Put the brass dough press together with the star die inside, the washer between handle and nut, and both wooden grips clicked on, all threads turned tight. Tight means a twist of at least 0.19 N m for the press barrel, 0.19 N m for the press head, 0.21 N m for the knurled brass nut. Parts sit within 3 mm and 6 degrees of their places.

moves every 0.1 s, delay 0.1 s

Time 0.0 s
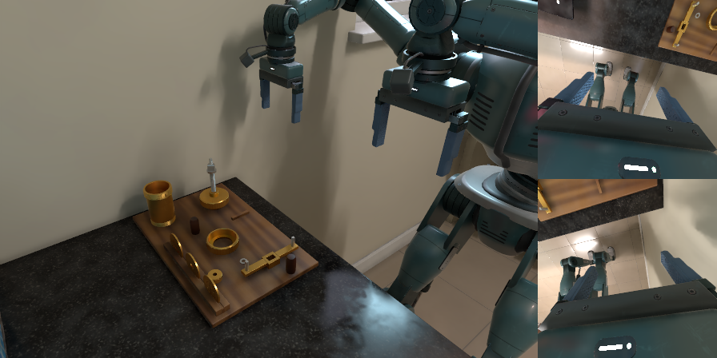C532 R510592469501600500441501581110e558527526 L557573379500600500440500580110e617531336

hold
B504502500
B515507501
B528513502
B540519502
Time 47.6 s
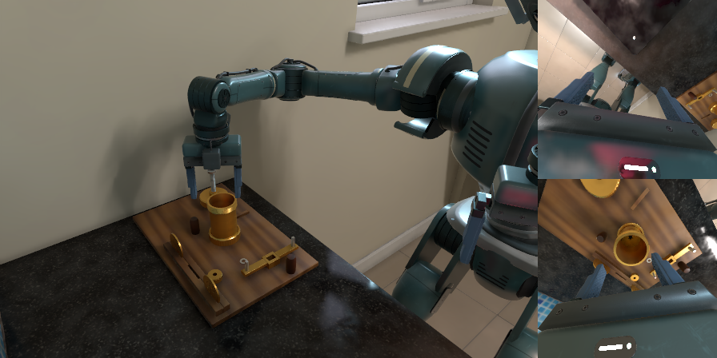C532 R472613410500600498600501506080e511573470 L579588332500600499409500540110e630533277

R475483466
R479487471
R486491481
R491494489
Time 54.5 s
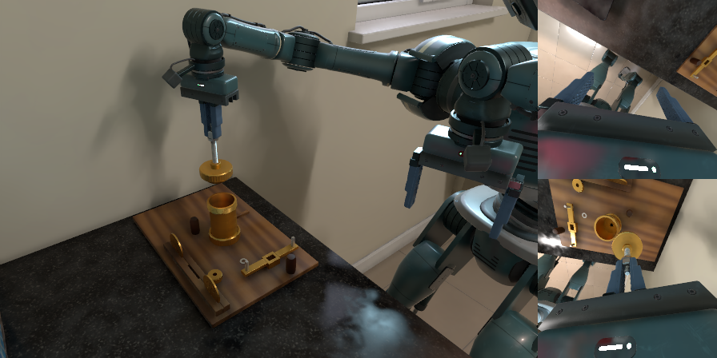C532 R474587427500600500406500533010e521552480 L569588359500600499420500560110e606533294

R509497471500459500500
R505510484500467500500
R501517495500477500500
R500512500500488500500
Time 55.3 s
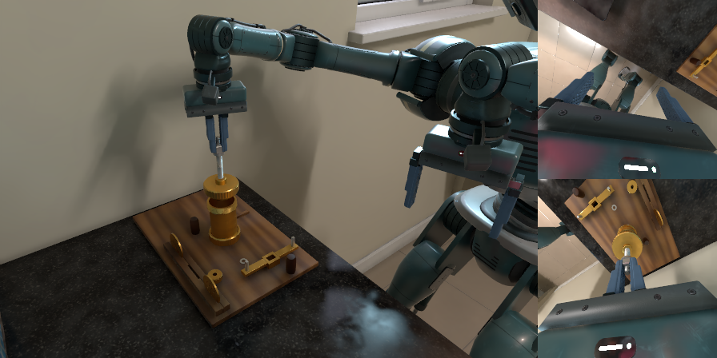C532 R477590417500600500404500472010e520554476 L569588359500600499420500560110e606533294

hold
hold
R500500500
R500502500
R500505500
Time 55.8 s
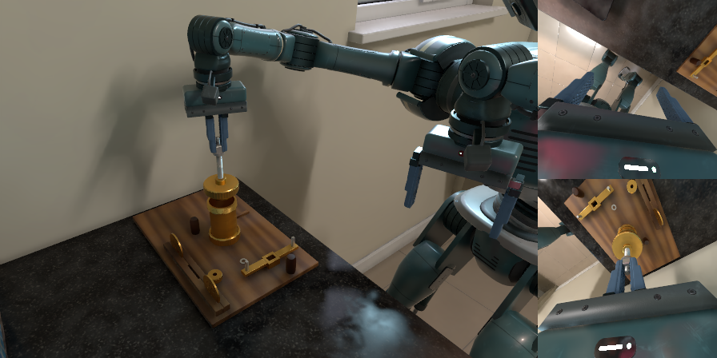C532 R477591417500600500404500472010e520554476 L569588359500600499420500560110e606533294

R500507499499500500500
R500510499
R500511500
R500511500
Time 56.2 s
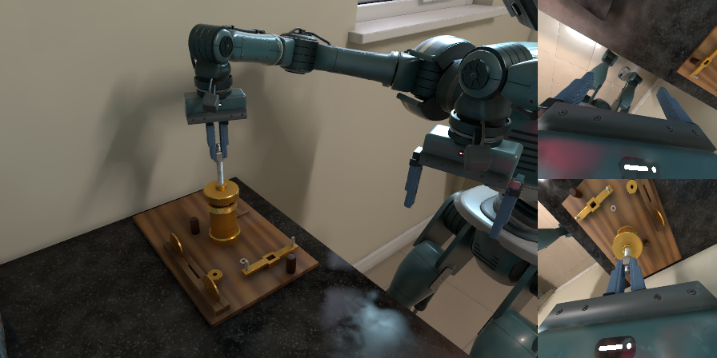C532 R477595417500600499404500472010e520556477 L569588359500600499420500560110e606533294

R500511500
R501508500
R500504500500503500500
R500502500500516500500e500498500
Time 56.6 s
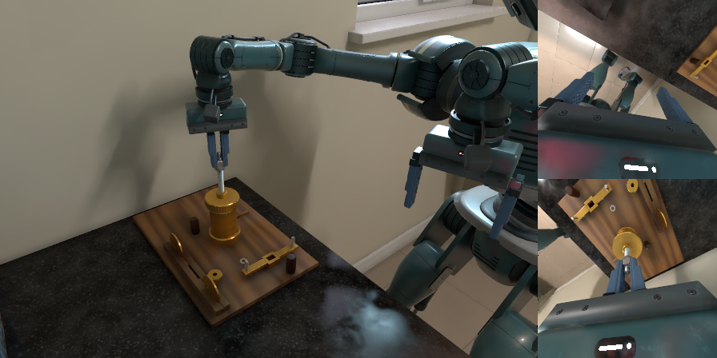C532 R477599417500600499404500474010e520558477 L569588359500600499420500560110e606533294

R500502500500532500500
R500502500500543500500
R500502500500550500500
R500502500500552500500e501498501
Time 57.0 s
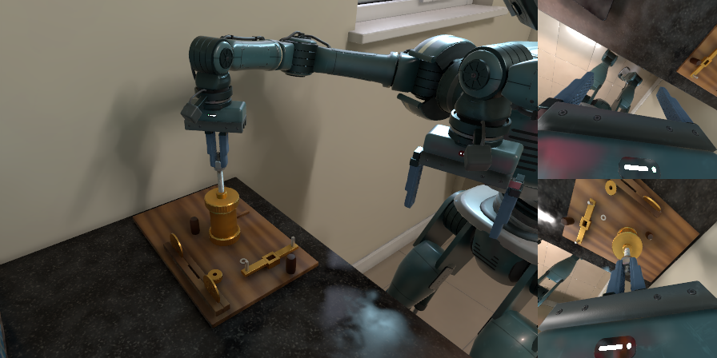C532 R477599417500600499405500532010e520558477 L569588359500600499420500560110e606533294

R501502500499552500500
R501502500499553500500
R500502500499553500500
R500502500499552500500e500499501
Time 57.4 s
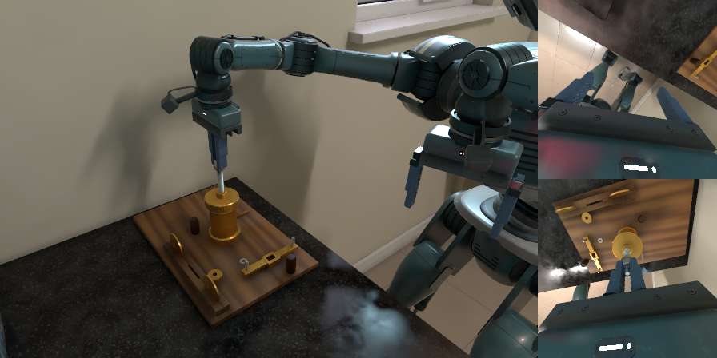C532 R477599417500600499457501590010e520558477 L569588359500600499420500560110e606533294

R500502499499552500500
R500502500499552500500
R500502500499552500500e501499502
R500502500499552500500
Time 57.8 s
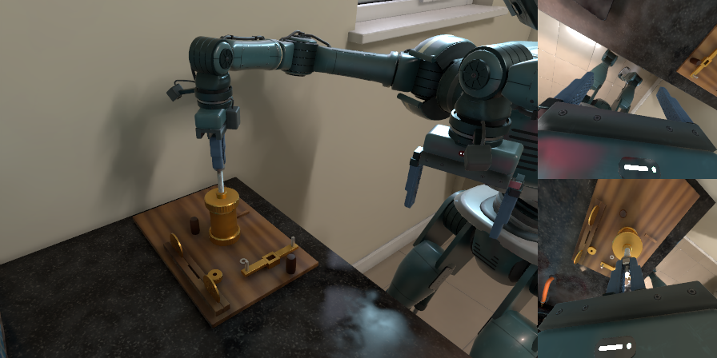C532 R477599417500600499533500594010e520557477 L569588359500600499420500560110e606533294

R500502500499553500500
R500502500499553500500
R501502500499552500500e501499503
R501502500499552500500
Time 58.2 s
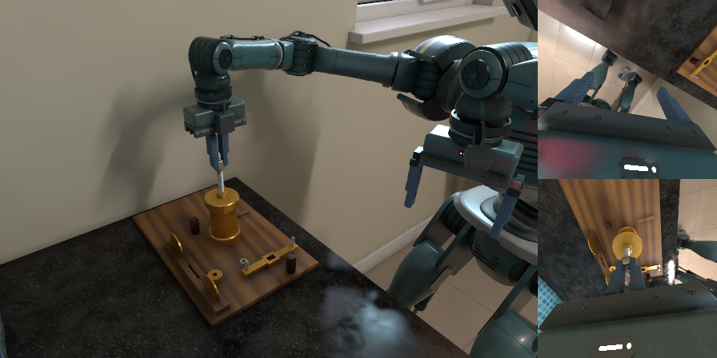C532 R477599417500600500590500543010e520557477 L569588359500600499420500560110e606533294

R500502500499551500500
R500502500499547500500
R500502500499539500500e501497502
R500500500499523500500
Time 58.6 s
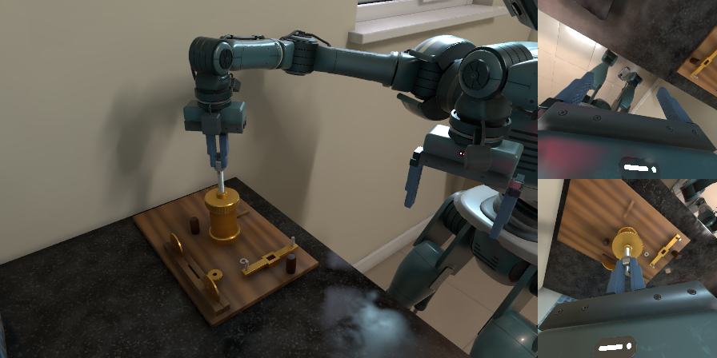C532 R477599417500600500597499475010e520556477 L569588359500600499420500560110e606533294

R500499500499508500520
R500498500500500501500
R501498499500495501500
R500498500500481500500
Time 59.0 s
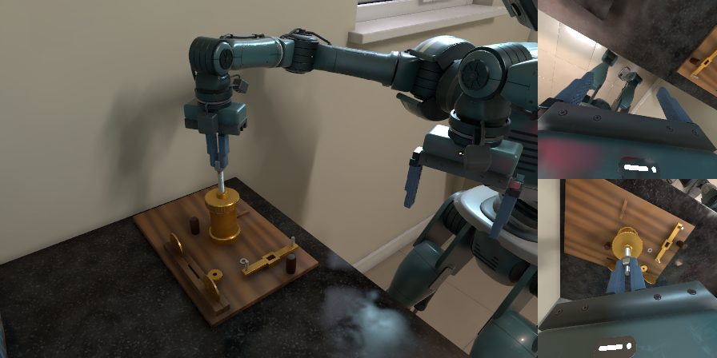C532 R477599417500600500595500469010e520555478 L569588359500600499420500560110e606533294

R500498500500466500500
R500498500500456501500
R500501500501449501500
R500501500501446500500
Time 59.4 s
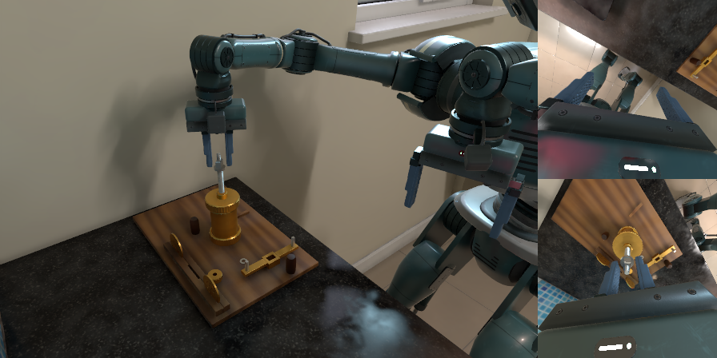C532 R477599417500600499595501532030e520557478 L569588359500600499420500560110e606533294

R500500500501446500500e500499500
R500500500501446500500
R500500500501446500500
R500501500501446500500
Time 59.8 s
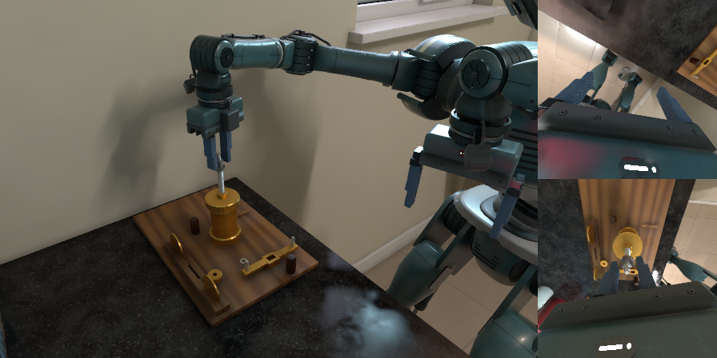C532 R477599417500600499541501591030e520557477 L569588359500600499420500560110e606533294

R500500500500446500500e501499502
R500500500500446500500
R500499500501446500500
R500500500501446500500
